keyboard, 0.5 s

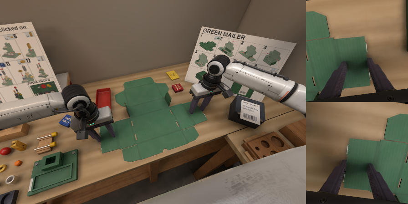R 220 535 387, -4 100 -2, -95 -4 -31, 51. L -204 536 244, 4 100 1, -94 4 -33, 51. Base. Head -17 51. Camera 552, 0 78 63, 100 0 0

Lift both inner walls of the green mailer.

R> a23 r46 s8 k1 j4 x3 L> d22 r46 w8 i1 l4 x3
